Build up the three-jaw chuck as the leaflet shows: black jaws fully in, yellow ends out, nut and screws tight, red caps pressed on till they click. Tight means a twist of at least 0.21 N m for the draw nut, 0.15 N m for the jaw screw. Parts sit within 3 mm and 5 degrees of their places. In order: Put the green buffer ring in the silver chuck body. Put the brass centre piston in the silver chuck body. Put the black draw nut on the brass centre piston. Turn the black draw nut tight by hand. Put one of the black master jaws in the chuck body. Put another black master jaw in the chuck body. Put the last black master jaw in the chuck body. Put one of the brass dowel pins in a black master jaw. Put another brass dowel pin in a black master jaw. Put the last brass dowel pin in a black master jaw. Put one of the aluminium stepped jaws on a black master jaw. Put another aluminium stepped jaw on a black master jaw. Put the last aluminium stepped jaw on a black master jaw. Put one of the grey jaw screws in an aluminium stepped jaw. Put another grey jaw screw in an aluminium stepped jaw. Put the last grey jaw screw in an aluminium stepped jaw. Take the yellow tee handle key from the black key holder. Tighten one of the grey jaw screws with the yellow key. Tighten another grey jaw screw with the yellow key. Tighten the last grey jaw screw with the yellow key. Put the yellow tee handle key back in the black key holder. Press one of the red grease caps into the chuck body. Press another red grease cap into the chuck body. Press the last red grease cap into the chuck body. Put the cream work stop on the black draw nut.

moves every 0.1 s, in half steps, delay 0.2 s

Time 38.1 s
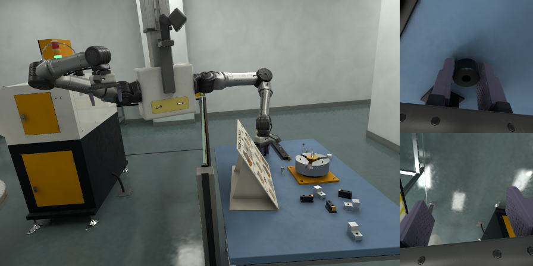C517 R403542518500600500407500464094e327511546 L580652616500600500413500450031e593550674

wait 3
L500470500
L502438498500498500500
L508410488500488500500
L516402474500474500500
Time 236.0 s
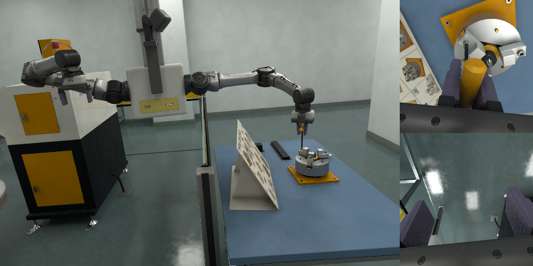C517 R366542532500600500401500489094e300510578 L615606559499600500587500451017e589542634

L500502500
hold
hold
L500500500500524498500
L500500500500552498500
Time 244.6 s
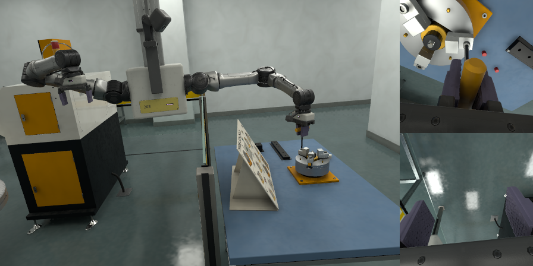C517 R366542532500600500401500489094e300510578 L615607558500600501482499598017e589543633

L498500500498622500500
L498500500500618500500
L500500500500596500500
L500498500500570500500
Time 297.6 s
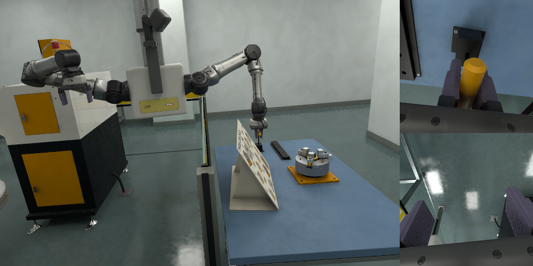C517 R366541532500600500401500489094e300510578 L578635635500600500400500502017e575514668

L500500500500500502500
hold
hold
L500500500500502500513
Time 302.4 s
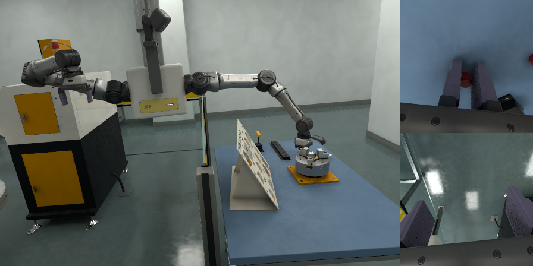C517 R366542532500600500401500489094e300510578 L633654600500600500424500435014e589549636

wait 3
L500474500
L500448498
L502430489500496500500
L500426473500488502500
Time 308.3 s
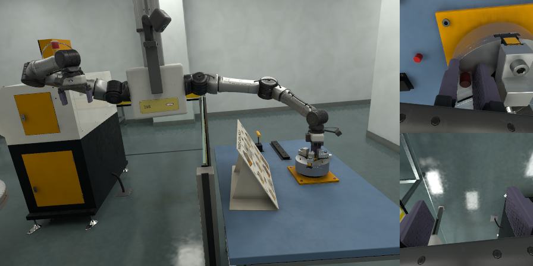C517 R366542532500600500401500489094e300510578 L631631557500600500474500403021e588556620

L494448526500524500500
L488486546500540500500
L484528561500554502500
L479552575500566502500
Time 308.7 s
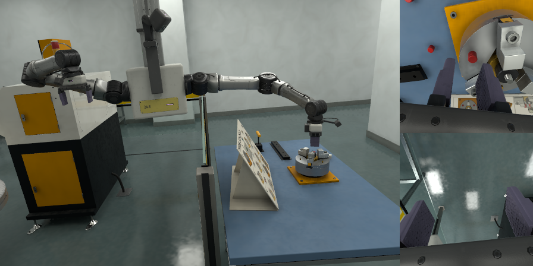C517 R366542532500600500401500489094e300510578 L630621562500600500458500409030e589549628

L478558579500570500500
L483560574500564500500
L487558557500550500500
L491554533500530500500
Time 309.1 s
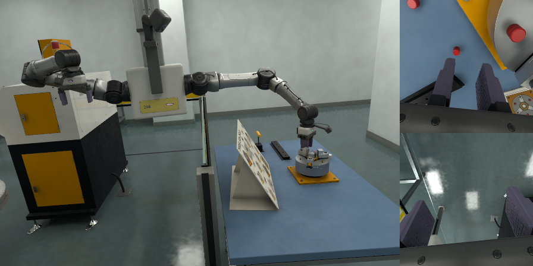C517 R366542532500600500401500489094e300510578 L626632576500600500424500435030e589545636

L495550512
L499532502
L500510500500500500500
hold
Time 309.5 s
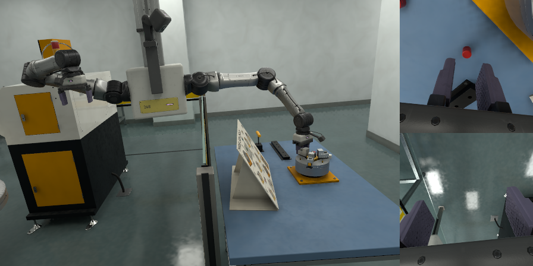C517 R366542532500600500401500489094e300510578 L624643582500600500413500450030e589546637

hold
L504524493
L509546486
L505554486
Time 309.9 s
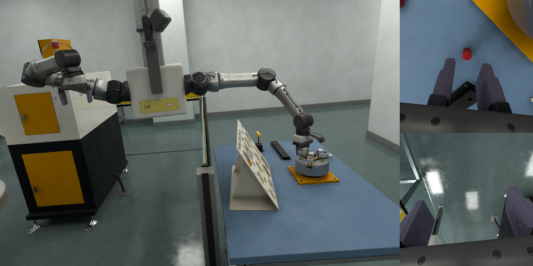C517 R366542532500600500401500488094e300510578 L625645582500600500413500450030e589548635

L503544493
L502526500
hold
hold
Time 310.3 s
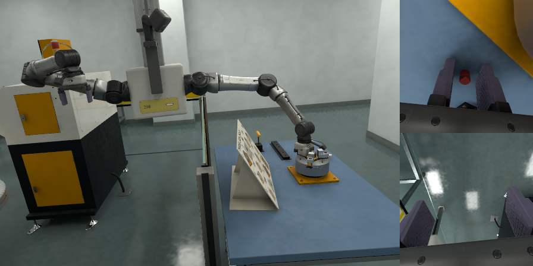C517 R366542532500600500401500489094e300510578 L626654580500600500413500450030e589554630

hold
hold
L500500500500500500470
hold
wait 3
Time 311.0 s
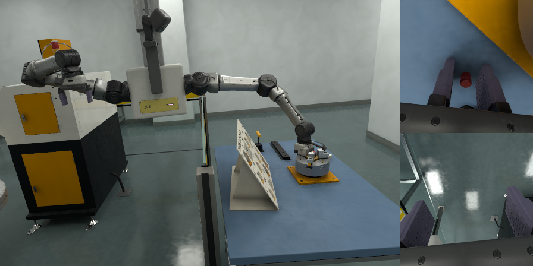C517 R366542532500600500401500489094e300510578 L626654580500600500413500450028e589554630

hold
hold
hold
L500474500
L500444500
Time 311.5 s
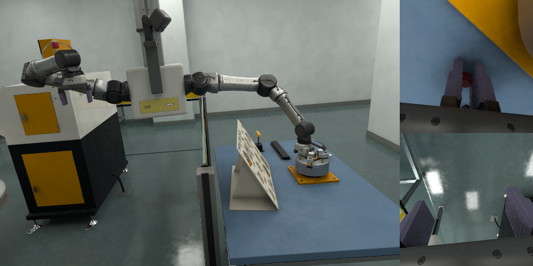C517 R366542532500600500401500489094e300510578 L626654580500600500413500450013e589554630

L502412500
L502394500
L498384492500504502500
L491388480500512502500
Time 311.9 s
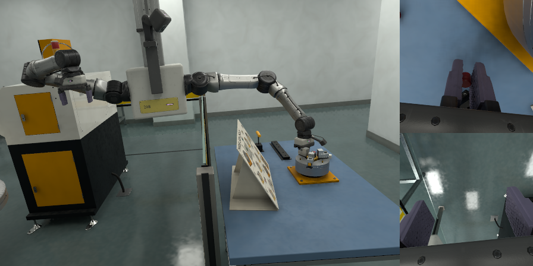C517 R366542532500600500401500489094e300510578 L626640580500600500413500450013e589545637

L476408452500528500500
L464432426500546500500
L453464404500558502500
L448486395500562502500
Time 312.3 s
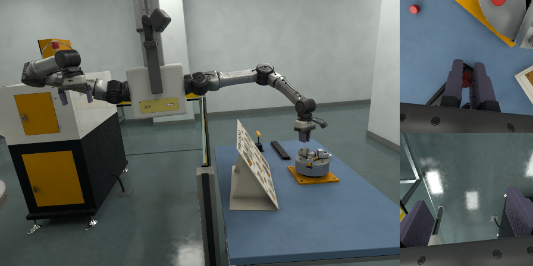C517 R366542532500600500401500489094e300510578 L624620576500600500409500459013e589540641

L449498397500562500500
L456504408500558500500
L465526428500544500500e496534441
L476548452500530500500
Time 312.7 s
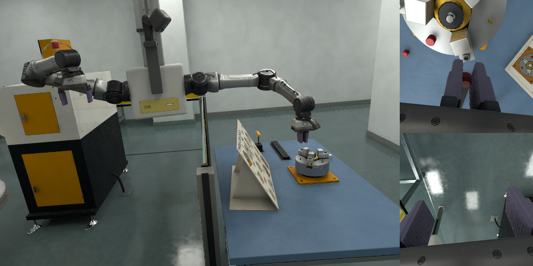C517 R366541532500600500401500489094e300510578 L612615553500600501400500507013e589550626

L488556476
L496554493500504500500
L500532500
hold
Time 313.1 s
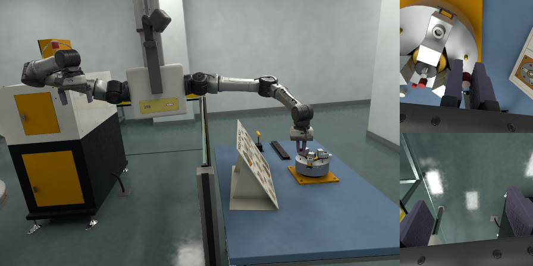C517 R366541532500600500401500489094e300510578 L608624544500600501403499525013e588555619

hold
hold
hold
hold
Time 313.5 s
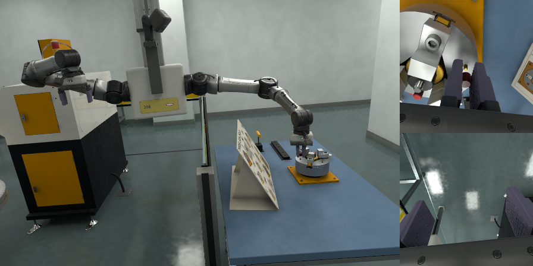C517 R366542532500600500401500489094e300510578 L608628544500600501403500525013e588556618

hold
L498500500
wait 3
L502502500
L502506500
L500508498
L500510498
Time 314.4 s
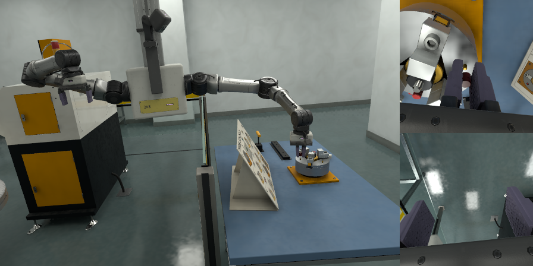C517 R366542532500600500401500489094e300510578 L608628544500600501403500525013e588556618

L500512500
L500512502
L500512502
L500512500
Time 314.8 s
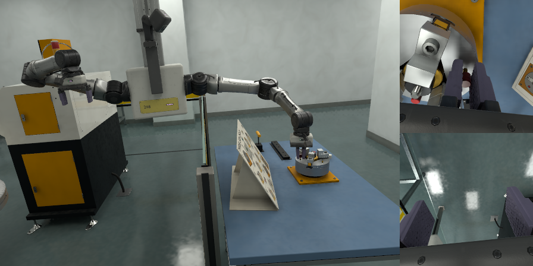C517 R366542532500600500401500489094e300510578 L608630544500600501403500525013e588557618

L500512500
L500512500
L500512500
hold
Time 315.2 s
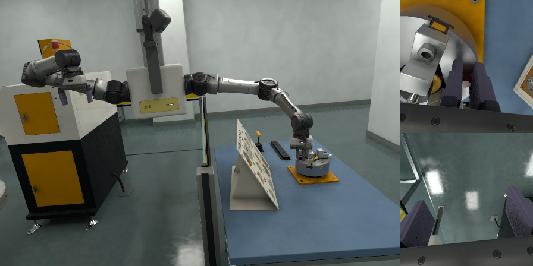C517 R366542532500600500401500489094e300510578 L608632544500600501403499525013e587558617

hold
L500504500
L500496500498502499500
hold
L500496500500500500500
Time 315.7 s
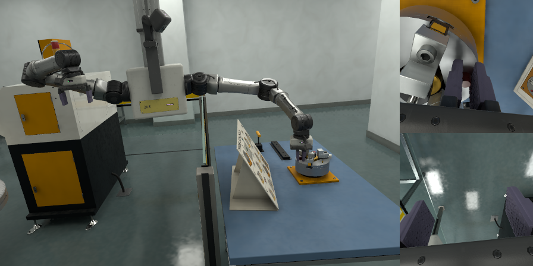C517 R366542532500600500401500489094e300510578 L608633544500600500403500526013e588558617

hold
hold
L500500500
hold
hold
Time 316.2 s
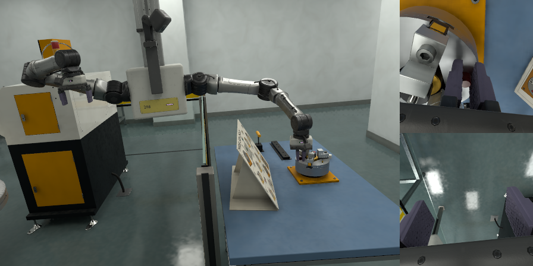C517 R366542532500600500401500488094e300510578 L608633544500600500403500526013e588558617

hold
L500500500500500500510
L500500500500500500508
hold
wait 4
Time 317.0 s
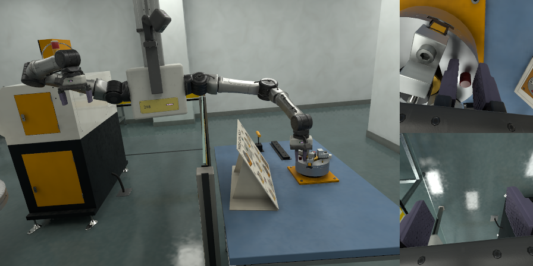C517 R366542532500600500401500489094e300510578 L608633544500600500403500526021e588558617

hold
L500472500500500500509
L500442502
L506422509
L511422520
L523446544
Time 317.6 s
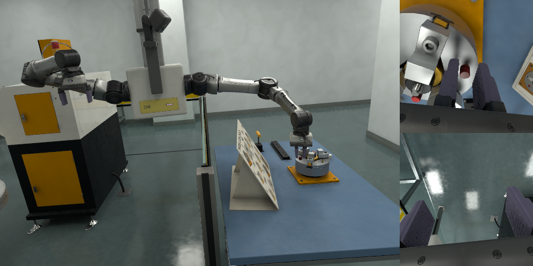C517 R366541532500600500401500489094e300510578 L608627544500600500403500526026e588556619

L534476566500498500500
L543504584
L547520594
L550526597500498500500
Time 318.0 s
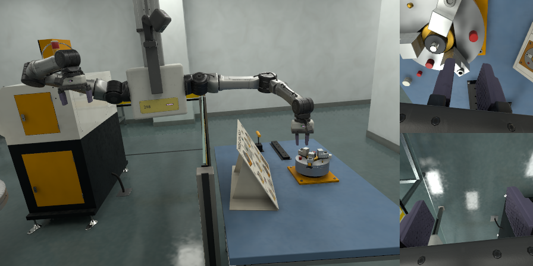C517 R366542532500600500401500489094e300510578 L614615555501600500403501525030e589547631

L553528601
L553528603500498500500
L550526597
L539520579500498500500
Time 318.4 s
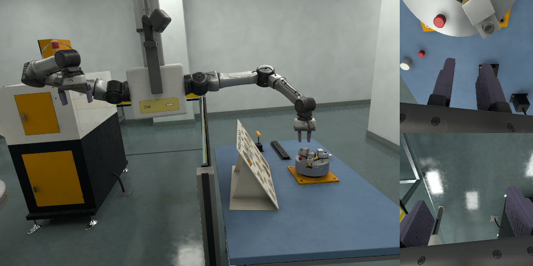C517 R366542532500600500401500489094e300510578 L625621575500600500403500524030e588540641

L527514555
L515508527
hold
L500500500
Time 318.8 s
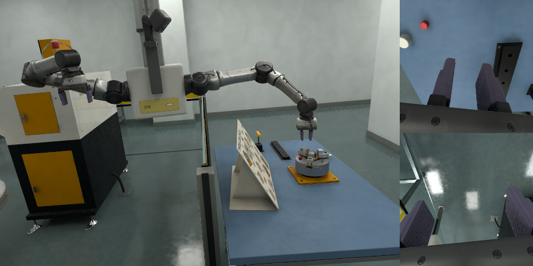C517 R366542532500600500401500489094e300510578 L632625590500600500403500523030e588537645

hold
B500501499
B501510491
B502525477
B504539464
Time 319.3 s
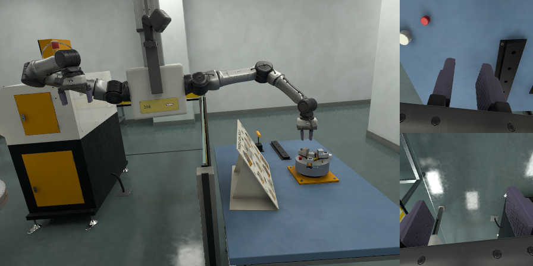C517 R366541533500600500401500489094e301510579 L632625590500600500403500523030e589537644

B504544459
B502538465
B500523479
hold
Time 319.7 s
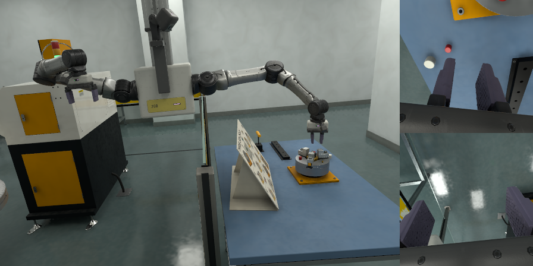C517 R372542539500600500400500498094e309510591 L642625573501600500405501532030e602537631

hold
hold
hold
hold
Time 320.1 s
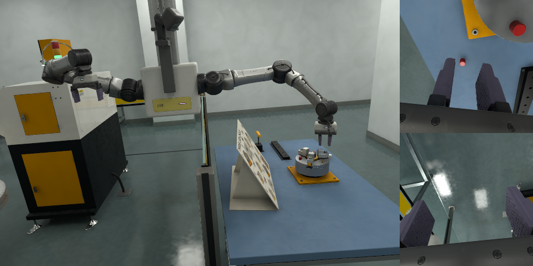C517 R374542542500600500400500501094e314510596 L645625566500600500406500535030e608537626

hold
hold
hold
hold
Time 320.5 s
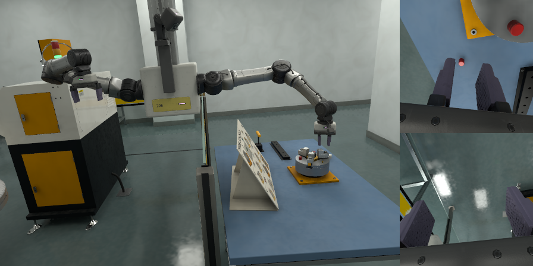C517 R373542542500600500400500501094e313510596 L645625567500600500406500535030e608537626

L506518517
L514540537
L522562558500498500500
L525572567
